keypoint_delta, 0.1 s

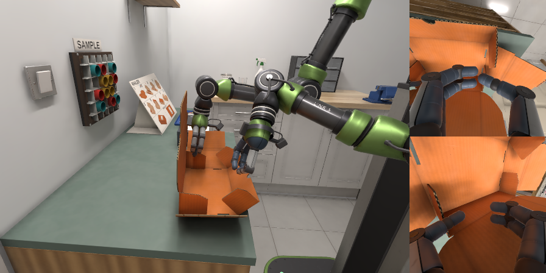R -23 333 651, -10 76 -65, 11 -64 -76, 40, tips 0 -29 129, 12 28 130, -12 28 130. L 97 300 492, -33 94 -2, 1 -2 -100, 0, tips 0 9 129, 12 -8 130, -12 -8 130. Base. Camera 1240, 1 38 93, 100 -3 0

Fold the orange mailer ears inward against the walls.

R500513502503504502504486487t500489504i500500500m500500500 L543512468497498491496499481t500499500i500501500m500501500
